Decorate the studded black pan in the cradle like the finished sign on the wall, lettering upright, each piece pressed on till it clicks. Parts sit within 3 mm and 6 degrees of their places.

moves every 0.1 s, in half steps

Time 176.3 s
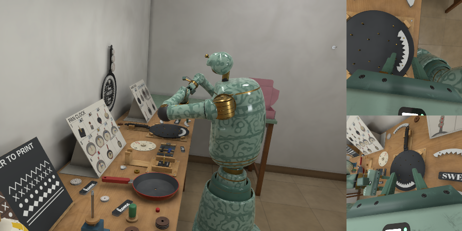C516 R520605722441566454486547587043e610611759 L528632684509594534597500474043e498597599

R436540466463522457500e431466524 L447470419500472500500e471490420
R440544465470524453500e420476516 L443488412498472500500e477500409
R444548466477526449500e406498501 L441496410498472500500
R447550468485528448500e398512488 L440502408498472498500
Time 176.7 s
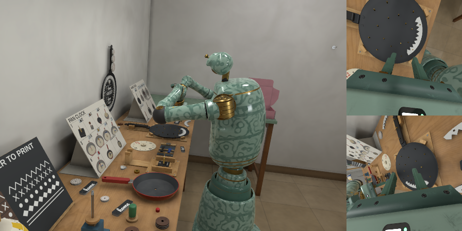C516 R507615714458574447521565573043e593606762 L515627665501594535600501496043e493596580

R452552473494530448500e402512481 L440502408498472498500
R458552484502534451500e414506479 L442502408498472500500
R464552495508538451500 L442502408500472500500
R471550506514540456500 L442502408500472500500
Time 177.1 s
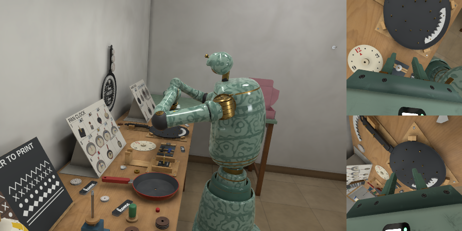C516 R497627711477586455562549562043e573608758 L502627645494594535599500517043e494597558

R475546519518542460500 L442500408498472500500
R482538534523544465500 L442500408498472500500
R487530546529546470500 L443502410498472500500
R489520555529546474500 L443500410498472500500
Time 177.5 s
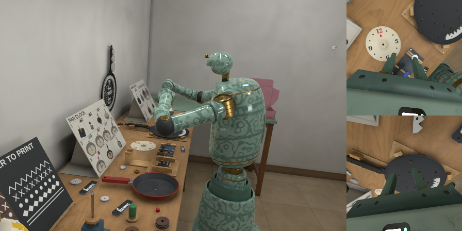C516 R493636718491597477589519542043e563604755 L489628625487594532593500538043e501595537

R491512565530548478500e474460501 L443500410498472500500
R495504577533548481500e483446508 L442500408500472500500
R501498584536548485500e490440510 L445500409500474500500
R504498589537550490500e494442509 L451498418498476500500
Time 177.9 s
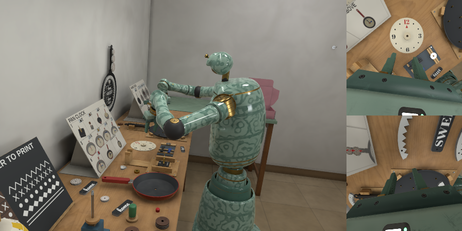C516 R491638734502600502600498508043e558593756 L477628604481594529583499556043e510593522

R506500591536550495500e495448507 L457500431498478500500
R508502588536548497500e495456503 L468500451498484500500
R510508580535546499500e492464500 L482500471500490500500
R509528564524530499500e496482499 L493498487
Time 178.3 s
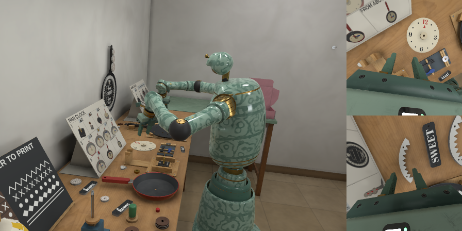C516 R493639753510596527595498470043e557583757 L469628593478594526575499566043e515591517

R507546545512514500500e500506500 L499498496
R505546524e500518500
R503534505
R500516498
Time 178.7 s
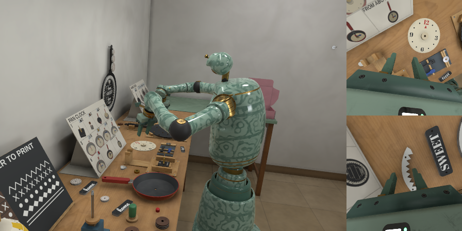C516 R494648760512594531593500464043e557586757 L469628593478594526575500566043e515591516

hold
hold
R502498500
hold
hold
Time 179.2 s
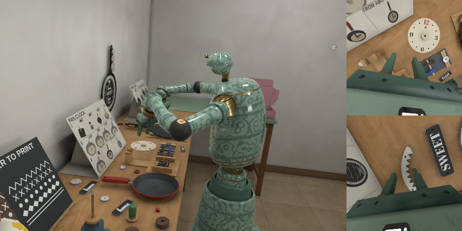C516 R494649760512594531593500464043e557586757 L469628593477594526575500566043e515591516

hold
hold
R500510498
R500522498
R502532498
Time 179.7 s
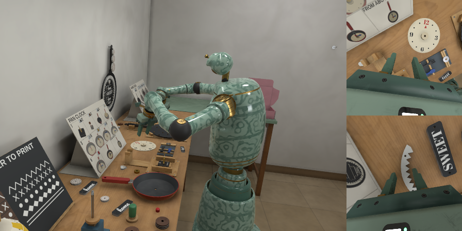C516 R493651759512594531593500464043e557587757 L469628593477594526575500566043e515591516

R502534498502498500500
R500528498
R502518500
hold
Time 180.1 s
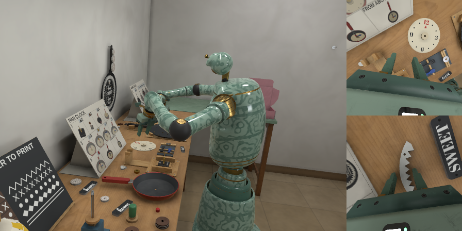C516 R493658759512594532594500465043e556590756 L469628593478594526575500566043e515591516

R502500500
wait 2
R500504500
R500506500
hold
R502506500
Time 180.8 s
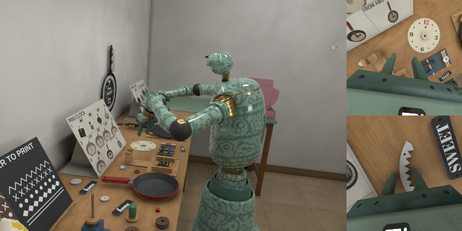C516 R493658759512594532594500465043e556591756 L469627593477594526575500566043e515591516

hold
hold
R502502500
R502496500
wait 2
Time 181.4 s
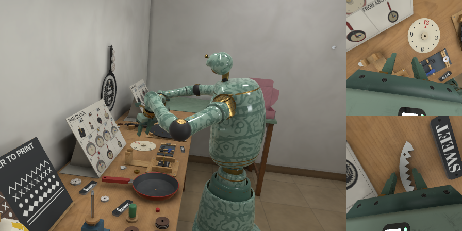C516 R493657759512594532594500465043e557590756 L469628593478594526575500566043e515591516

hold
R500498500
hold
hold
hold
R502498500
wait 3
R500498500500500500477
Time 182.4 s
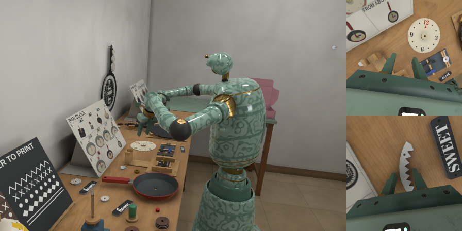C516 R494657759512594532594500465043e557590756 L469628593477594526575500566043e515591516

hold
hold
hold
R502490500500498500500
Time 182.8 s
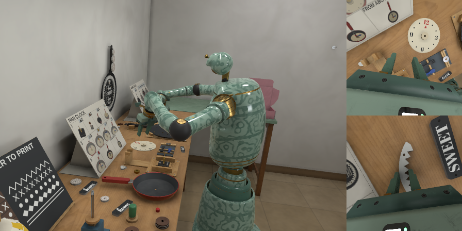C516 R493657759512594532594500465024e556590756 L469628593477594526575500566043e515591516

R502476498500494500500
R500454490500484500500
R500430478500468500500
R503426453500454500500
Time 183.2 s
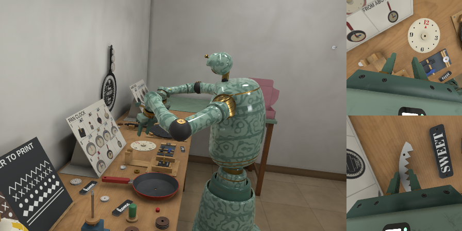C516 R493647757507594533598500478024e559585758 L469628593478594526575500566043e515591516

R507444423500450500500
R507468403500450500500
R507488394498448498500
R508496390498448498500
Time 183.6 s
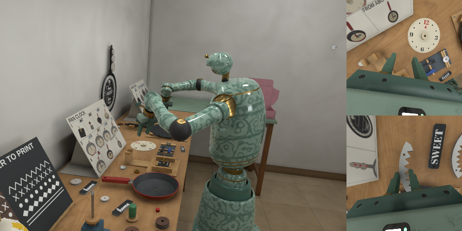C516 R495639737494594534598500517024e559581758 L469628593478594526575500566043e515591516

R508500390500448500500
R508500388500448500500
R508500390498448498500
R510502388498448498500
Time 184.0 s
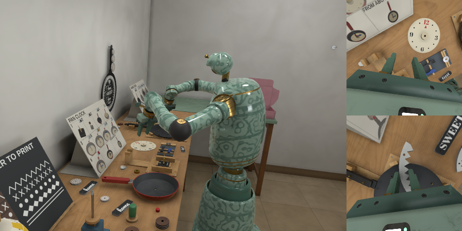C516 R497639713482594529584500554024e552581754 L469628593478594526575500566043e515591516

R510502388500448500500
R510500388500448500500
R510500388498448500500
R510502388498448500500
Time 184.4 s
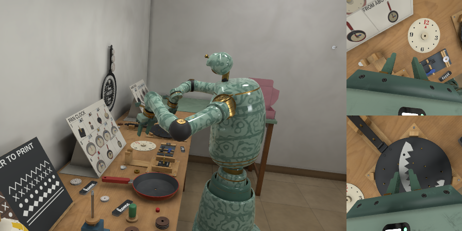C516 R499639688472594519556500583024e541581745 L469628593477594526575500566043e515591516

R510508390500448498500
R510522400500450498500
R508538421498456500500
R504544450498466500500
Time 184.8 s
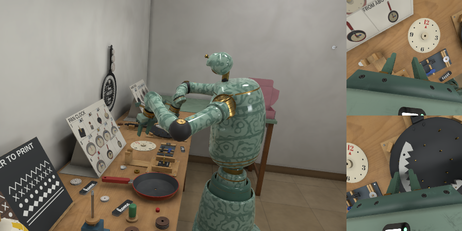C516 R501644667468594508523499597024e532585734 L469628593478594526575500566043e515591516

R502536479498480500500
R501522496500492500500
R502510500
hold
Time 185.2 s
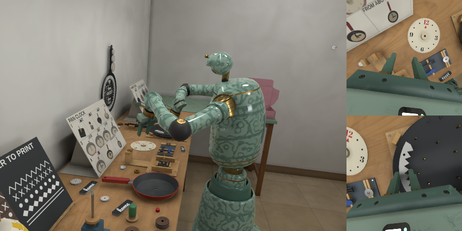C516 R501650664467594505513500599024e532588733 L469628593477594526575500566043e515591516

hold
R500498502
hold
hold
hold
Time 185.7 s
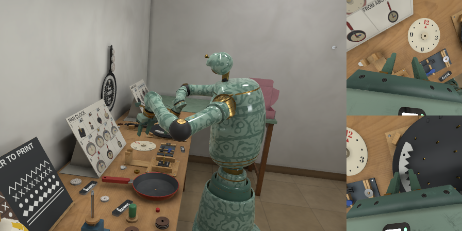C516 R501650664467594505513500599024e532588733 L469628593478594526575500566043e515591516

R504504499500498500500
R508508498500496500500
R506510499e500496500
R502510500e498488498
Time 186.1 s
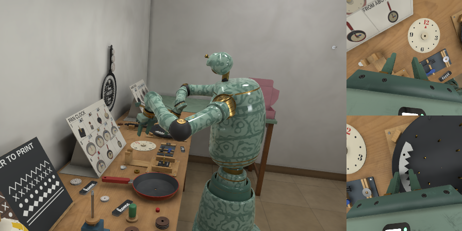C516 R502652664467594504512500599024e532588733 L469627593477594526575500566043e515591516

R500510500e498492498
R500508500e498496498
R502506500e498494500
hold
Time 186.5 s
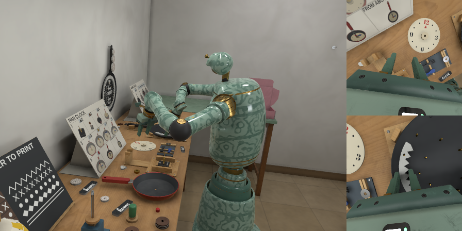C516 R502653664467594504512500599024e531587732 L469628593478594526575500566043e515591516

hold
R500500500
hold
hold
R500500500500500502510
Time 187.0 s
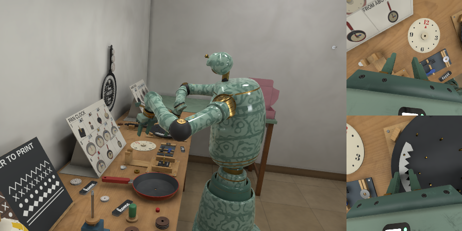C516 R502654664467594504512500599024e531587732 L469628593477594526575500566043e515591516

R500500500500500502505
hold
hold
R502498500
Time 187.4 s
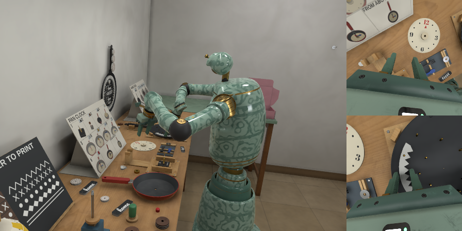C516 R502654664466594504512500599029e531587732 L469628593478594526575500566043e515591516

R502494500
R502488500
R500488502
R500490502
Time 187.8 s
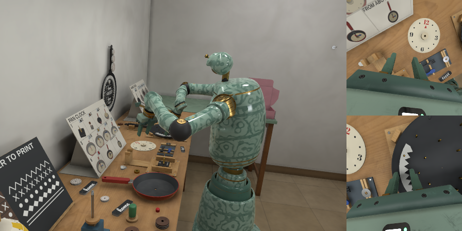C516 R502652664466594504512500599029e531586732 L469628593477594526575500566043e515591516

hold
hold
hold
R498498500500500500471
R494500501
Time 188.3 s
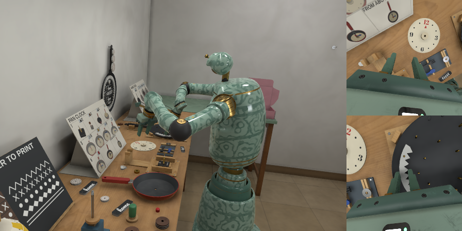C516 R502651664467594504512500599006e531585732 L469628593477594526575500566043e515591516

hold
R500504500
R500506500
R500510500
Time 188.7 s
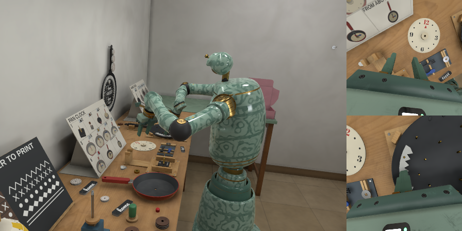C516 R501652665467594504512500599000e531586732 L469628593477594526575500566043e515591516

hold
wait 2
R500506502
R500510502
R498516502
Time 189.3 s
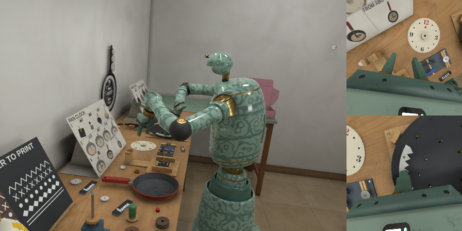C516 R501653664466594504512500599000e532587732 L469627593477594526575500566043e515591516

R498522502
R498520500500500498500
hold
R500512502
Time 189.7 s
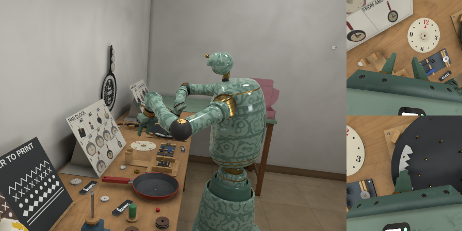C516 R501653665466594504511500599000e532587732 L469627593477594526575500566043e515591516

R502502502
hold
hold
hold
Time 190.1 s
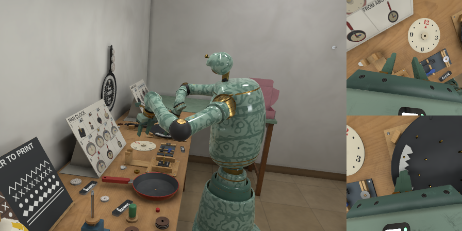C516 R501653665467594504511500599000e532587733 L469628593477594526575500566043e515591516

hold
R502488500500500500540
R502474500500498500540
R500460498500488500528
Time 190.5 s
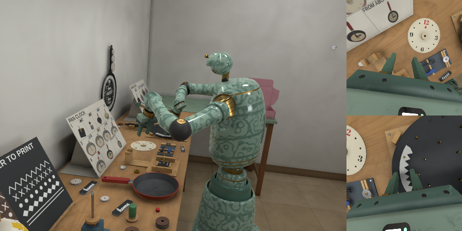C516 R501651665467594504511500599040e532585733 L469628593478594526575500566043e515591516

R500454498500478500500
R500456498500474502500
R500460498500476502500
R500472498500482500500
